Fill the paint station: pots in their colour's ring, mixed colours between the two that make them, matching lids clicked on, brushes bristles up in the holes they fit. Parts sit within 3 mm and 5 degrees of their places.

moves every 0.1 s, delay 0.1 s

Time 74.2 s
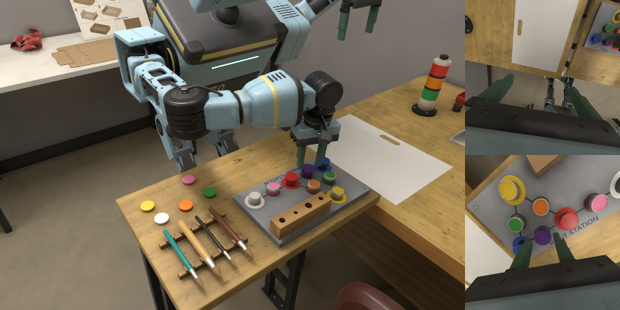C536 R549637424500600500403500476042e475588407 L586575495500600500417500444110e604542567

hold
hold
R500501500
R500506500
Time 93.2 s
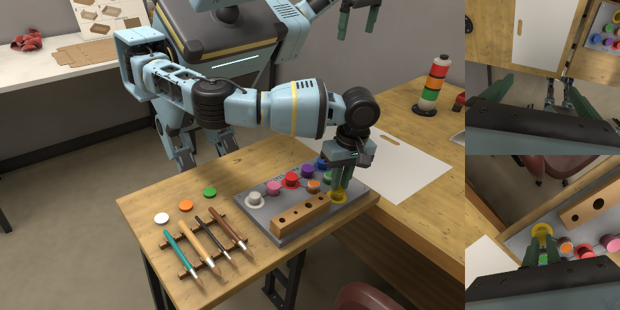C536 R564637403500600500403500476015e488587417 L586575495500600500417500444110e605541567

R500510500
R500512500
R500514500
R500517500
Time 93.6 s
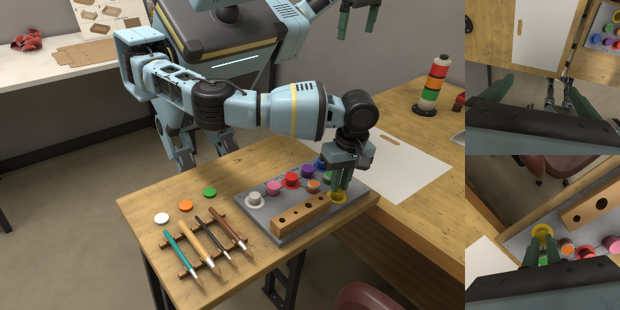C536 R564638403501600500403501476015e488588417 L586575496500600500417500444110e605541567

R500518500
R500519500
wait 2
R499506500
R499494500
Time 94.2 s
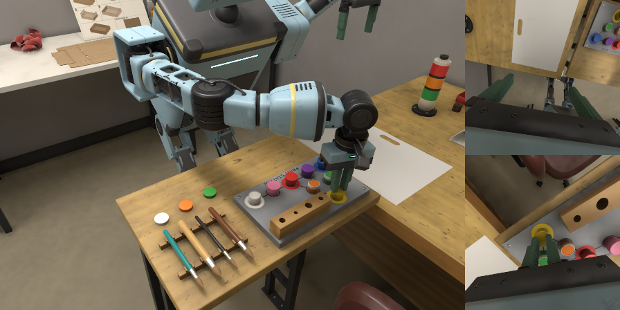C536 R564639403501600499403501476015e488588417 L586575496500600500417500444110e605541567

R499482499
R495473499
R479479498
R460490494500500500533
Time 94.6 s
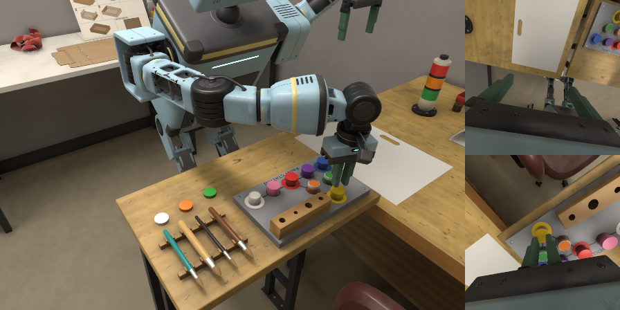C536 R563632402500600500403500476015e488585416 L586575495500600500417500444110e605541567

R450501491
R447506491
R446508492
R447508492e448502482
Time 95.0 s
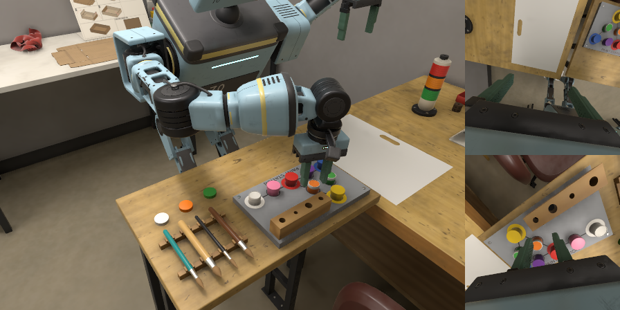C536 R546631400501600499403500476039e467585404 L586575495500600500417500444110e605541567

R447508492
R447508492
R446509492
R446509492
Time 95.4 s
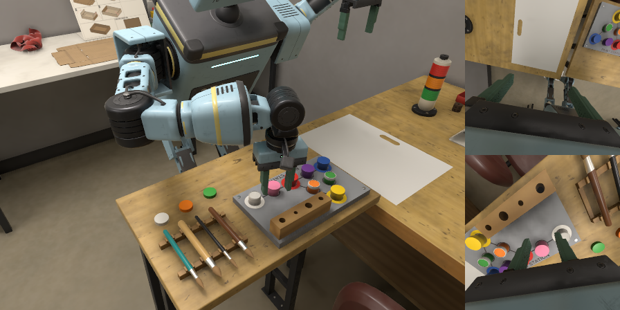C536 R521634396501600499403500476048e445587398 L586575495500600500417500444110e605541567

R447508492
R447508492
R447508493
R447508493
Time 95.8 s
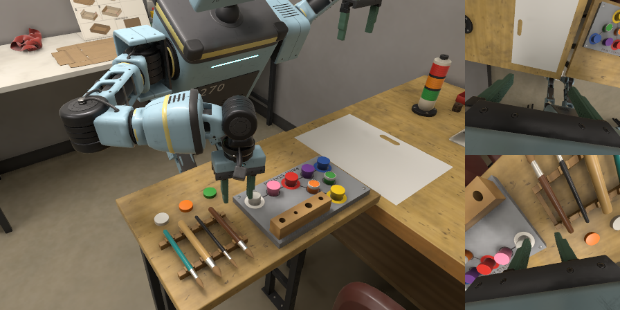C536 R498638393501600499403500476048e422589398 L586575495500600500417500444110e605541567

R447507492
R447508492501500501500
R446508492
R449508493
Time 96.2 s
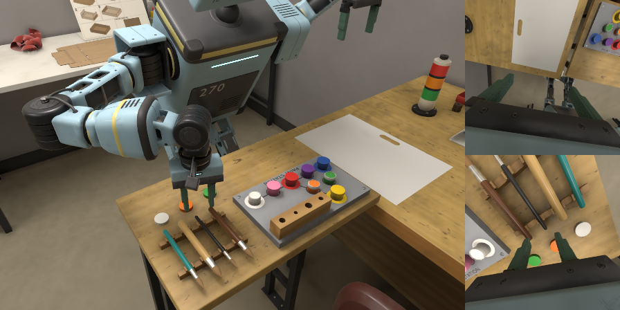C536 R475641390500600500403500476048e400591404 L586575495500600500417500444110e605541567

R458507494
R470505496
R484502498
hold
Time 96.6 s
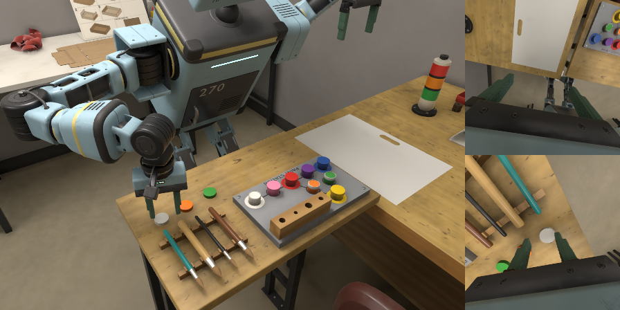C536 R457644388500600500403500476048e385592413 L586575495500600500417500444110e605541567

hold
hold
R500506499
R500512499
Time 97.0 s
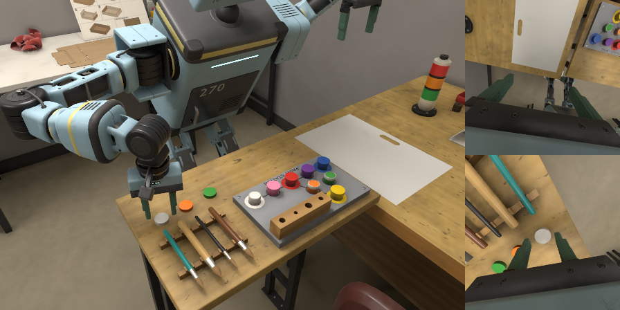C536 R456644388500600500403500476048e384592414 L586575495500600500417500444110e605541567

R500512500
R500508500
hold
hold
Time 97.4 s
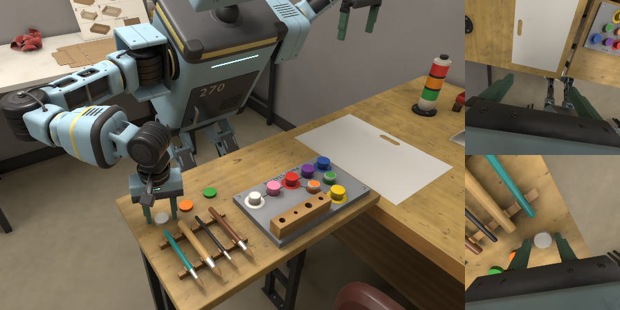C536 R456649387500600500403500476048e384593414 L586575495500600500417500444110e605541567

R500500500500500500460
R500500500500500500460
R500500500500500500462
hold
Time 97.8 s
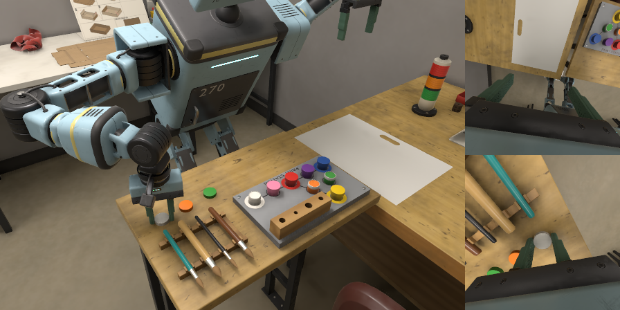C536 R456649387500600500403500476035e384593414 L586575495500600500417500444110e605541567

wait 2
R509489502
R520479504e515493489
R536479507e529492481
R547485510e539495477
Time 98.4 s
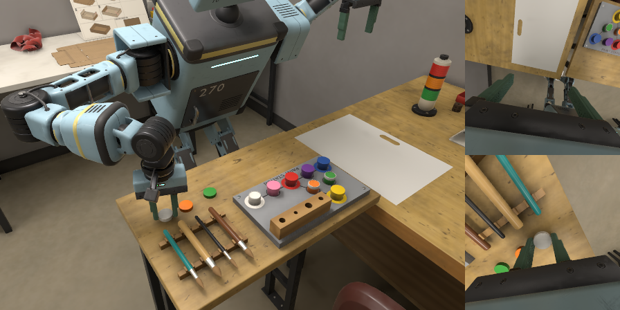C536 R460644388500600500403500476034e387592411 L586575495500600500417500444110e605541567

R553488511e545496477
R554488511e549496479
R554489511e548494483
R553489512
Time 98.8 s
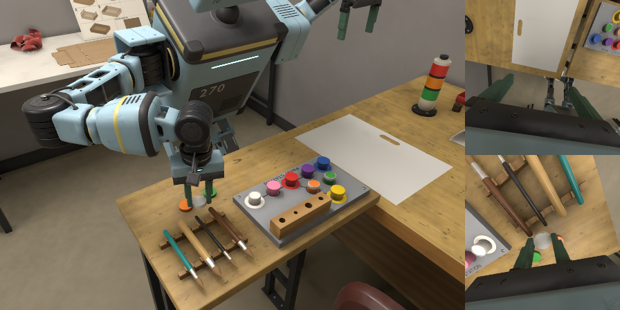C536 R478639392500600500403500476034e406589402 L586575495500600500417500444110e604542567

R553488511499500499500
R550490511
R542490509
R530493507
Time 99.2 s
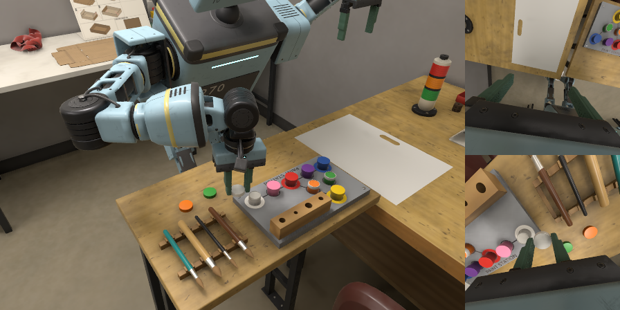C536 R504634397499600500403499476034e428587397 L586575495500600501417500444110e605541567

R515497503
hold
R500500500
hold
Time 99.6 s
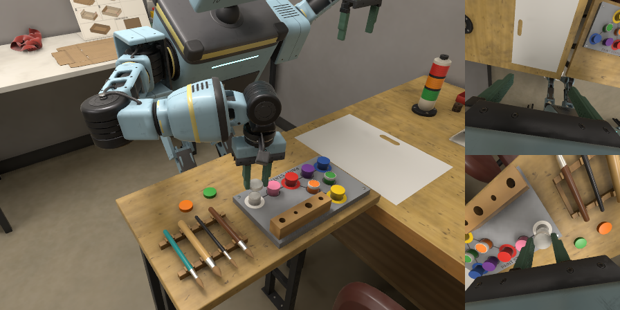C536 R512632399500600500403500476034e436586397 L586575495500600500417500444110e605541567

R500501500
R500509500
R499516500
R499516500
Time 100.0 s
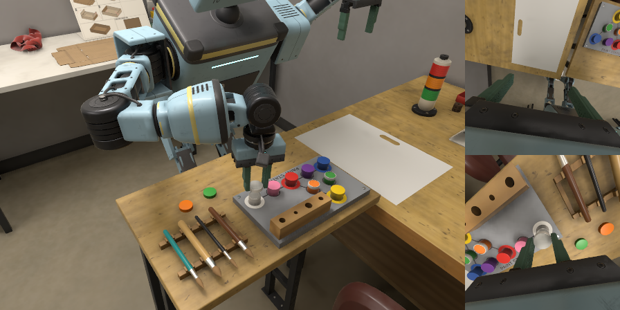C536 R512634399500600500403500476034e436587397 L586575495500600500417500444110e605541567

R500512500
R500508500
R500506500
R500504500
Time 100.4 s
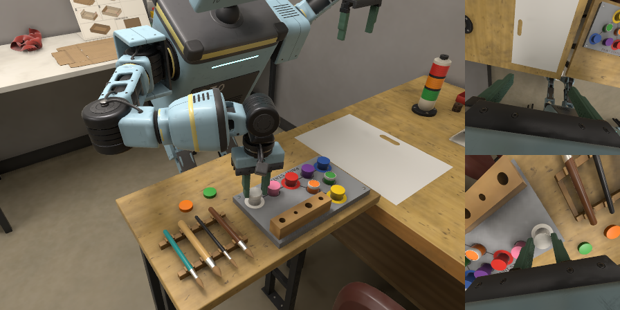C536 R512639399500600500403500476034e436590397 L586575495500600500417500444110e605541567

hold
R500501500
hold
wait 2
R500500500500500500510
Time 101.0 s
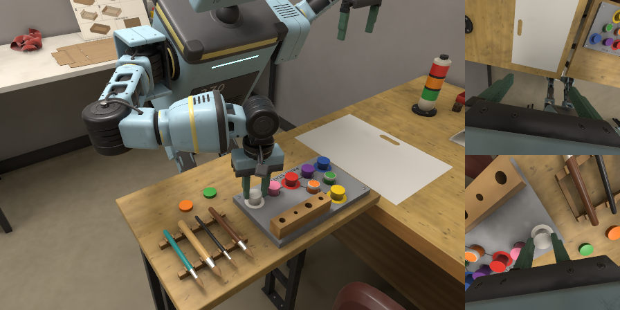C536 R512640399500600500403500476034e436590397 L586575495500600500417500444110e605541567

R500500500500500500509
hold
hold
R500497500
R500492500
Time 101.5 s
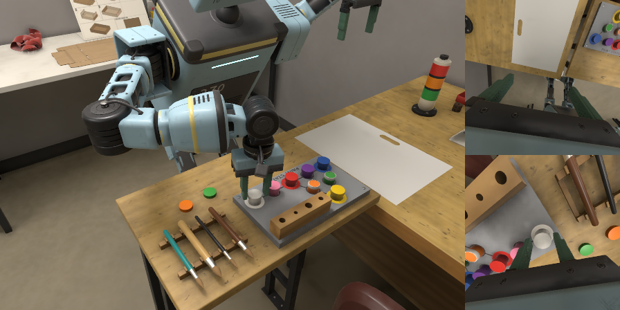C536 R512640399500600500403500476043e436590397 L586575495500600500417500444110e605541567

R500490500
R500494500
R500498500
hold
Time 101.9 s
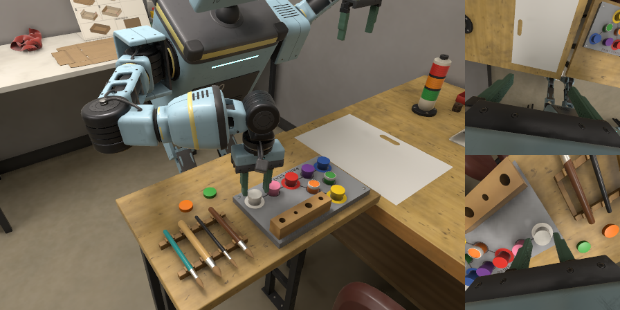C536 R512637399500600500403500476043e436589397 L586575495500600500417500444110e605541567

R500500500500500500472
hold
hold
hold
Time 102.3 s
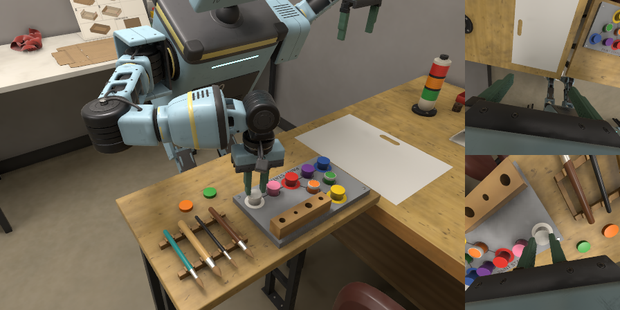C536 R512637399500600500403500476026e436589397 L586575495500600500417500444110e605541567

hold
hold
R500503500
R500508500e500500500
R500512500
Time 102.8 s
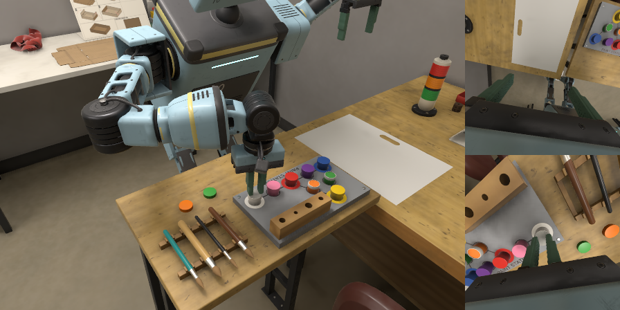C536 R512637399500600500403500476015e436589397 L586575495500600500417500444110e605541567

R500512500
R499515500
R499517500
R499518500
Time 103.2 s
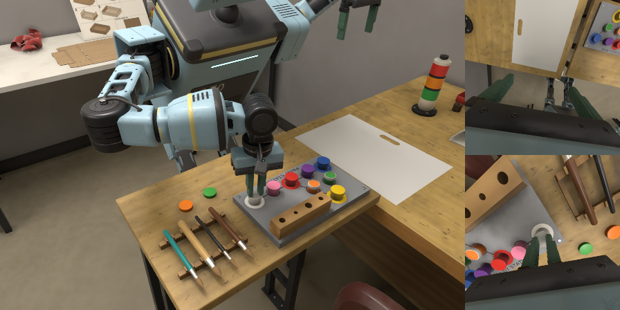C536 R512639399501600499403501476015e435589397 L586575496500600500417500444110e605541567

hold
hold
R492500499
R482486499501500501533
R466488499
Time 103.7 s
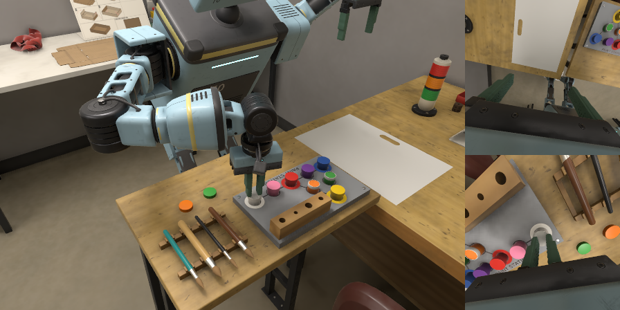C536 R510638399500600500403500476015e435589397 L587575495500600500417500444110e605541567

R454499500
R448511500
R449514498
R449514498
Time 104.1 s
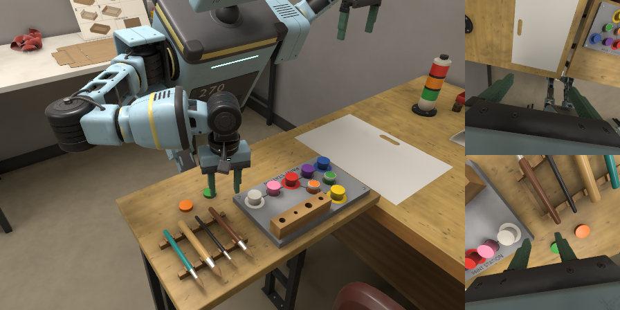C536 R490638399500600500403500476048e417590399 L586575495500600500417500444110e605541567

R451513499
R459510500
R470508500
R485504499
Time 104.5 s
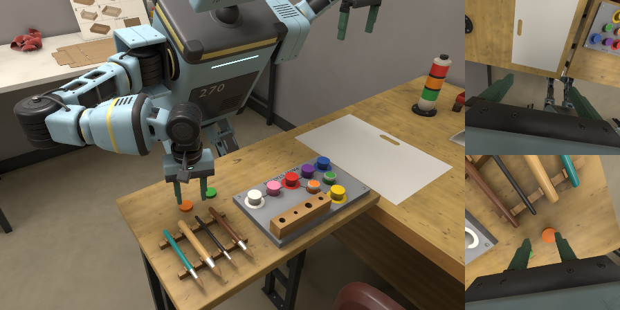C536 R471643399501600500403501476048e397592406 L586575495500600500417500444110e605541567

hold
hold
hold
R500507500e502498499
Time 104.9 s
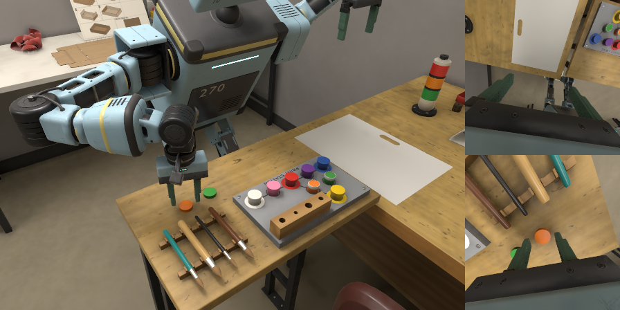C536 R469644398500600500403500476048e393592408 L586575495500600500417500444110e605541567

R500513500
R499512500
R500507500
hold
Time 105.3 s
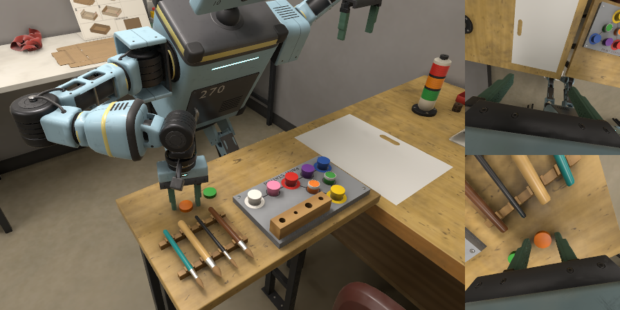C536 R469648398500600500403500476048e393592408 L586575495500600500417500444110e604542566

R500502500
R500501500500500500460
R500500500500500501460
R500500500500500500460
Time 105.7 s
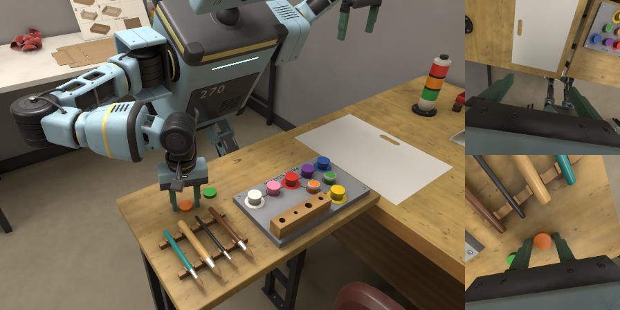C536 R469649398500600500403500476037e393593408 L586575495500600500417500444110e604542566

R500500500500500500490
R500500500500500500490
R500500500500500500490
hold
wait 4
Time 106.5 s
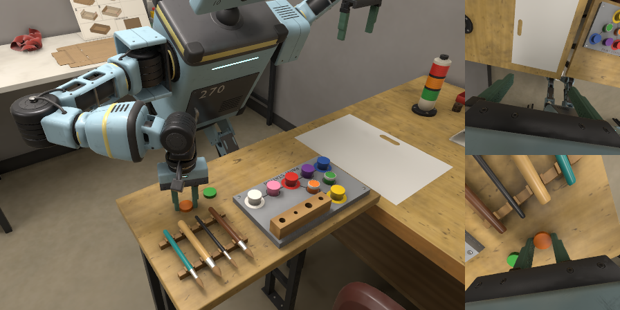C536 R469649398500600500403500476034e393593408 L586575495500600500417500444110e604542566

hold
R500484500
R503470500
R518469502
R534477505
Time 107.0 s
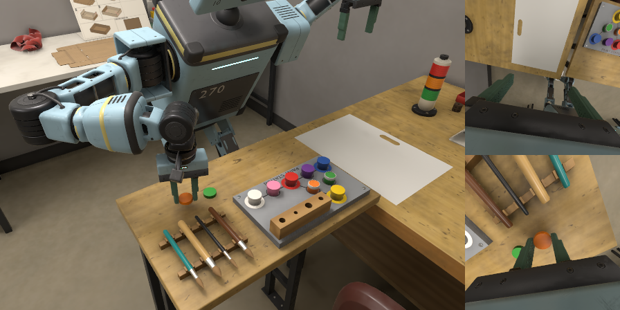C536 R469643398500600500403500476034e394591407 L586575495500600500417500444110e604542566

R545486506
R550493507e549494483
R552497508e552494486
R552497508
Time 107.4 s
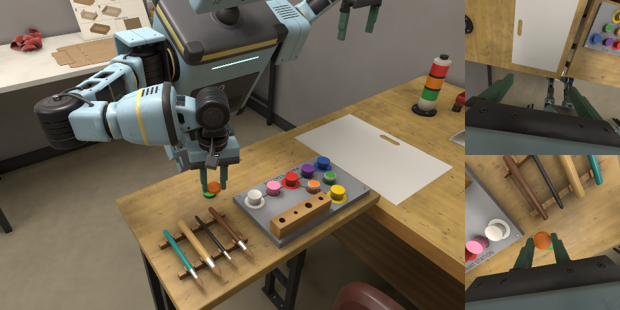C536 R487636401499600500403499476034e411588400 L586575495500600501417500444110e604542566

R552498508
R552497507
R552497507
R552497508
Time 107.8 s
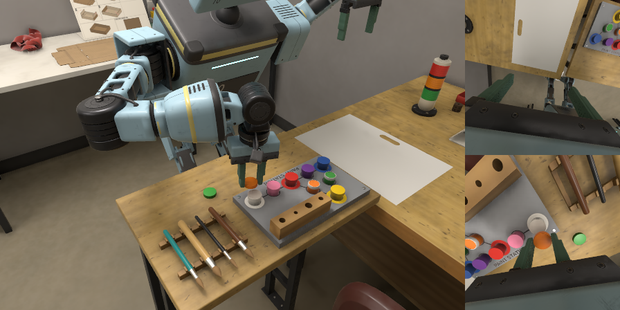C536 R512634404499600500403499476034e434587397 L586575495500600501417500444110e604542567

R552497508
R552496507e550493511
R551496507
R549497507
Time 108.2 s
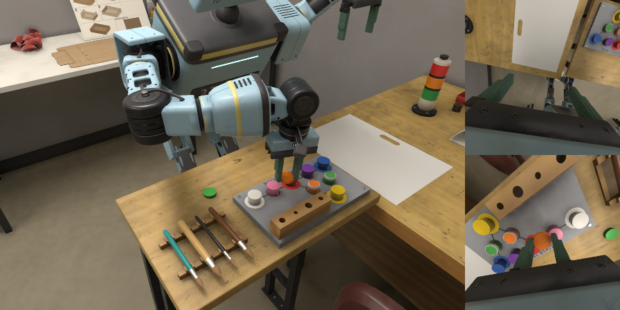C536 R534633407499600500403499476034e456586400 L586575495500600500417500444110e604541567

R541499506
R529498503
R515499501
hold
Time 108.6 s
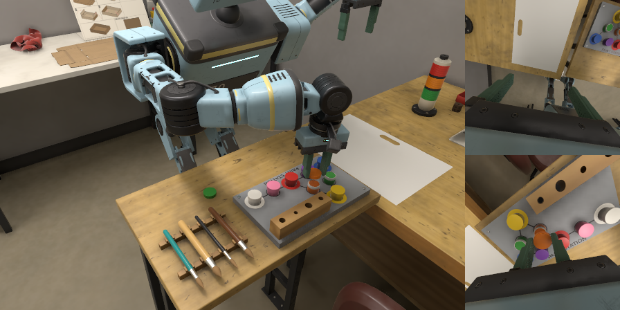C536 R550632409499600500403499476034e473585407 L586575495500600500417500444110e605541567

hold
hold
R500509500
R499516500
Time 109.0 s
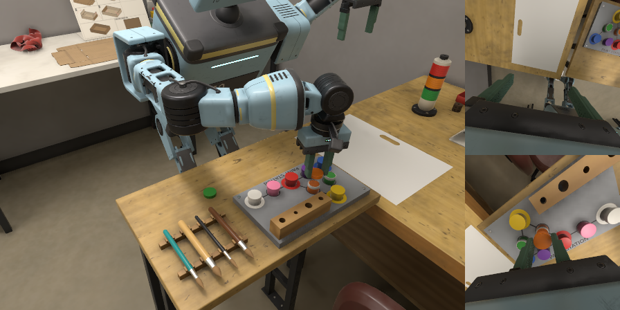C536 R550632409500600500403500476034e474585407 L586575495500600500417500444110e605541567

R499517500
R500511499
R500508500
R500505500
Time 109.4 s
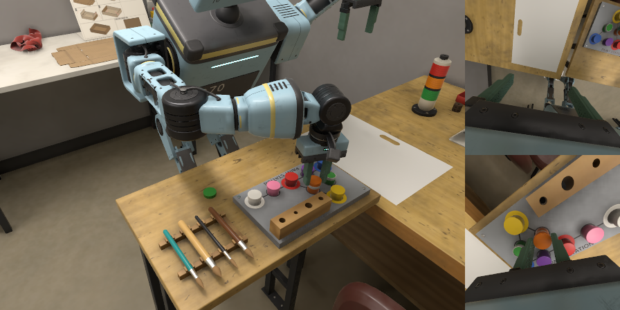C536 R550638409500600500403500476034e474588407 L586575495500600500417500444110e605541567

R500504500
hold
R500501500
hold
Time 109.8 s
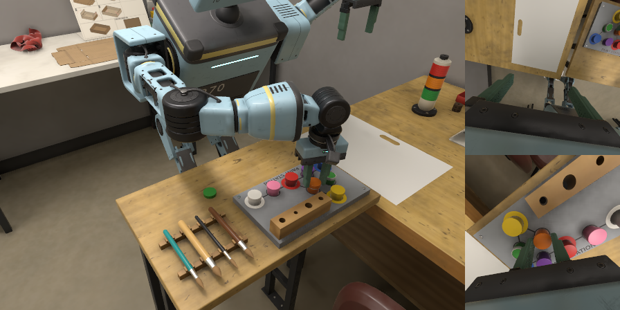C536 R550640409500600500403500476034e474589407 L586575495500600500417500444110e605541567

hold
R500500500500500500510
R500500500500500500509
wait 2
R500497500
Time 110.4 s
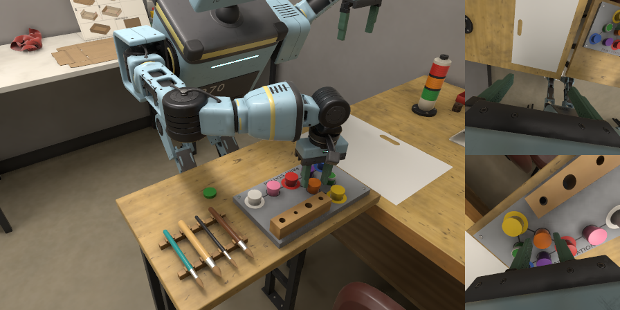C536 R550640409500600500403500476043e474589407 L586575495500600500417500444110e605541567

R500492500
R500490500
R500493500
hold
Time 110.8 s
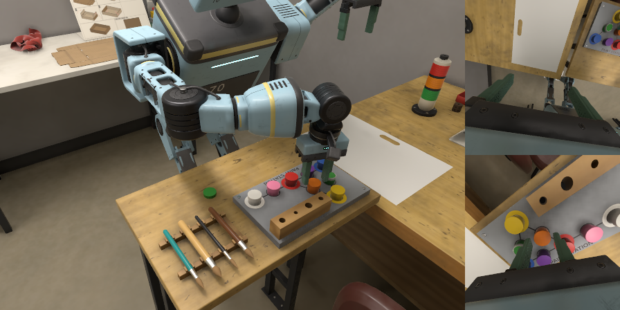C536 R550637409500600500403500476043e474587407 L586575495500600500417500444110e605541567

hold
R500500500500500500472
hold
hold
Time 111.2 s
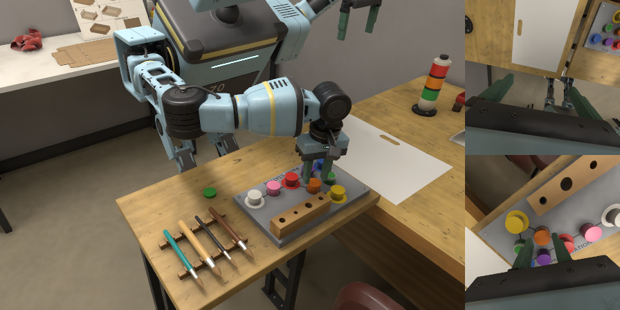C536 R550637409500600500403500476030e474587407 L586575495500600500417500444110e605541567

hold
R500501500
R500506500
R500511500
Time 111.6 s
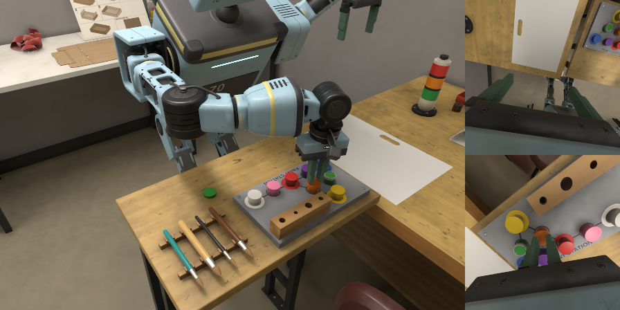C536 R550637409500600500403500476015e474587407 L586575495500600500417500444110e605541567

R500512500
R500514500
R500517500
R499518500
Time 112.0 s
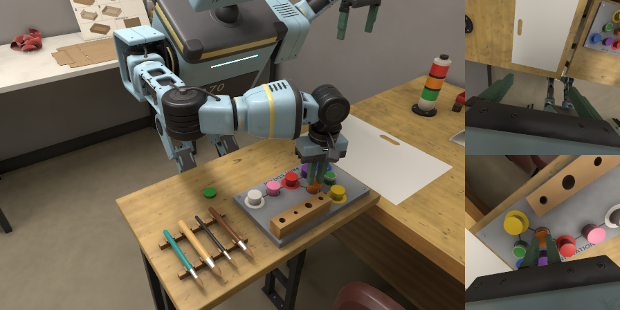C536 R550639409501600499403500476015e474588407 L586575496500600500417500444110e605541567

R499519500
hold
hold
R490502499
R478488499501500501533
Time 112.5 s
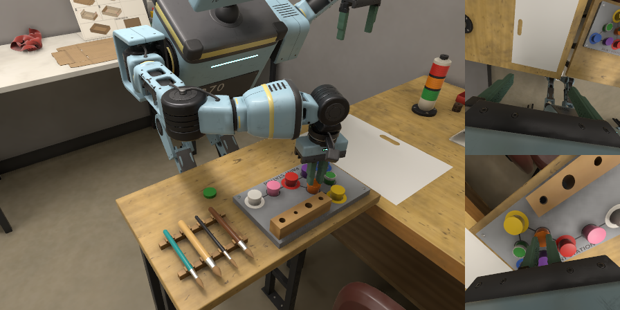C536 R550639409501600499403501476015e474589407 L586575496500600500417500444110e605541567

R461487500
R451492501
R446501501
R447503500
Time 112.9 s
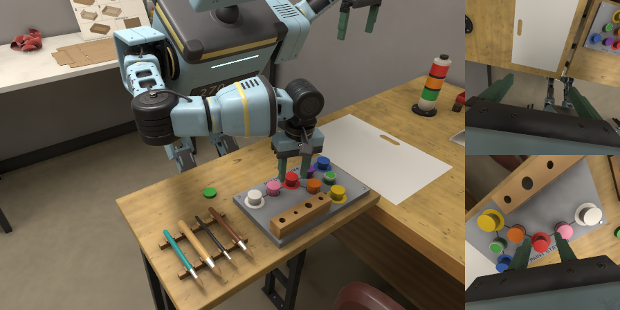C536 R533635410501600500403500476048e460587401 L586575495500600500417500444110e605541567

R446503500e447500491
R446503500e449498495
R445503501
R446503500
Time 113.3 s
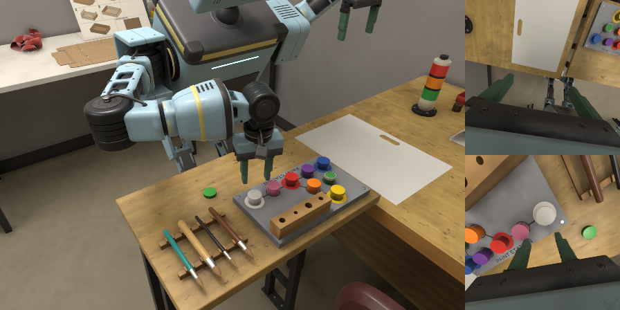C536 R510637410500600500403500476048e437588397 L586575495500600500417500444110e605542567

R447508500
R450513500
R461516501
R474515501
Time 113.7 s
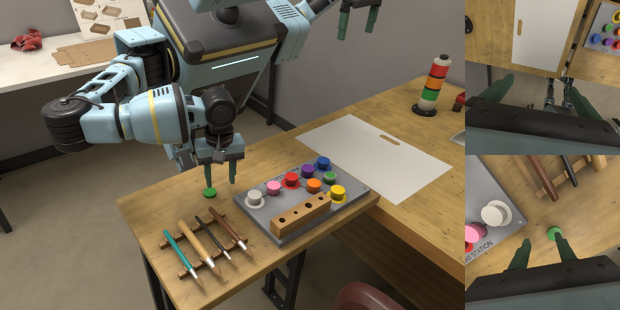C536 R488641410501600500403500476048e414590399 L586575495500600500417500444110e605542567

R487510500
hold
hold
hold
R500506500
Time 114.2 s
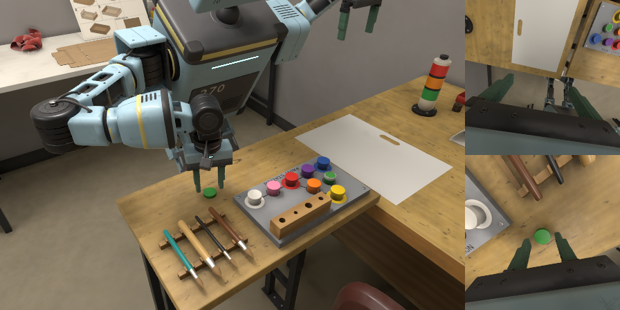C536 R483644411500600500403500476048e407592401 L586575495500600500417500444110e604542567

R500512500
R500512500
R500508500
R500504500
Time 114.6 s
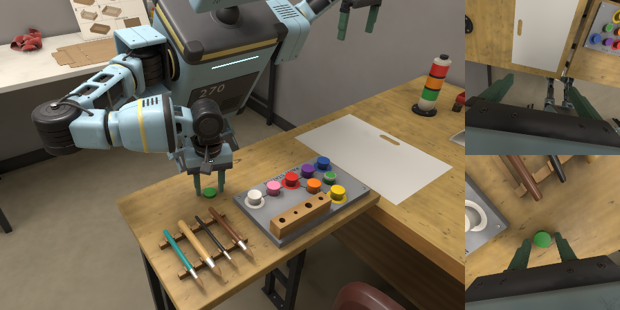C536 R483648410500600500403500476048e407594401 L586575495500600500417500444110e604542567

hold
hold
R500500500500500500460
R500500500500500500460
R500500500500500500460
